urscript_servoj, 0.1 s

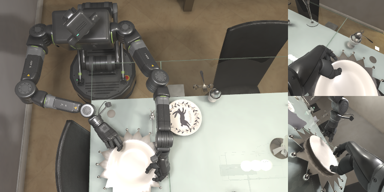R joints 115 9 -97 84 21 -39 64, 697 158 827, 61 23 -76, 48 65 59, 37, tips 15 21 125, 23 72 125, 6 73 125, -10 40 66, -22 39 59. L joints 111 30 -70 34 78 -61 62, 842 322 825, 27 -62 -74, -71 -64 27, 18, tips 15 -24 124, 16 -70 125, 6 -43 73, -10 -40 66, -21 -39 59. Torso joints 77. Camera 913 283 2131, -34 2 -94, 4 100 0
servoj([2.0082, 0.1497, -1.6860, 1.4709, 0.3671, -0.6856, 1.1098]) # right
rq_move(157) # right
set_thumb([0.015, 0.021, 0.125]) # right
set_index([0.023, 0.072, 0.125]) # right
set_middle([0.006, 0.073, 0.125]) # right
set_ring([-0.010, 0.040, 0.066]) # right
set_little([-0.022, 0.039, 0.059]) # right
servoj([1.9433, 0.5297, -1.2144, 0.5967, 1.3642, -1.0666, 1.0802]) # left
rq_move(208) # left
set_thumb([0.015, -0.024, 0.124]) # left
set_index([0.016, -0.070, 0.125]) # left
set_middle([0.006, -0.043, 0.073]) # left
set_ring([-0.010, -0.040, 0.066]) # left
set_little([-0.021, -0.039, 0.059]) # left
set_torso([0.077])

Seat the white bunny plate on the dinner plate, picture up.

servoj([2.0536, 0.1308, -1.6532, 1.5281, 0.4286, -0.7078, 1.0941]) # right
rq_move(170) # right
set_thumb([0.015, 0.024, 0.124]) # right
set_index([0.023, 0.071, 0.125]) # right
set_middle([0.006, 0.072, 0.125]) # right
set_little([-0.021, 0.040, 0.059]) # right
servoj([2.0008, 0.5906, -1.2042, 0.6298, 1.3685, -1.1861, 1.0272]) # left
rq_move(211) # left
set_index([0.015, -0.070, 0.125]) # left
set_middle([0.006, -0.043, 0.074]) # left
set_little([-0.021, -0.039, 0.060]) # left
